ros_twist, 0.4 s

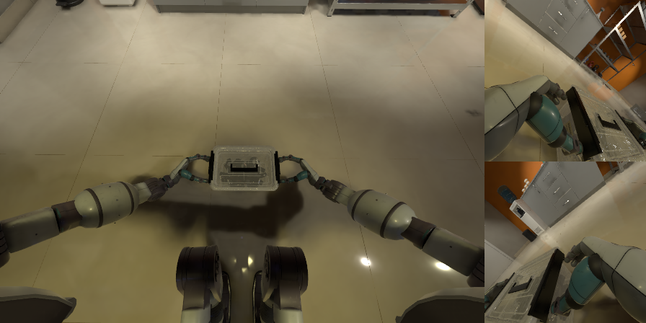R 583 -208 132, 3 94 -33, 100 -5 -7, 97, tips 21 -1 154, 30 117 155, 6 117 155. L 585 189 132, 0 -94 -33, -100 -2 7, 102, tips 26 4 153, 33 -119 155, 6 -118 154. Base. Head 0 69. Camera 322 0 918, 36 0 -93, 0 -100 0

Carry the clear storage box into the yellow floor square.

right_twist: {linear: {x: 0.000, y: 0.075, z: -0.060}, angular: {x: 0.26, y: 0.00, z: 0.01}}
right_gripper: {position: 0.100}
right_thumb: {thumb_x: 0.000, thumb_y: 0.000, thumb_z: 0.000}
right_index: {index_x: 0.000, index_y: 0.000, index_z: -0.002}
right_middle: {middle_x: 0.000, middle_y: 0.000, middle_z: 0.000}
left_twist: {linear: {x: -0.001, y: -0.074, z: -0.060}, angular: {x: -0.25, y: 0.00, z: -0.01}}
left_gripper: {position: 0.100}
left_thumb: {thumb_x: -0.014, thumb_y: -0.006, thumb_z: 0.000}
left_index: {index_x: -0.006, index_y: 0.002, index_z: -0.001}
left_middle: {middle_x: 0.000, middle_y: 0.000, middle_z: 0.000}
cmd_vel: {linear: {x: 0.000, y: 0.000}, angular: {z: 0.000}}
head: {pan: 0.00, tilt: 0.00}
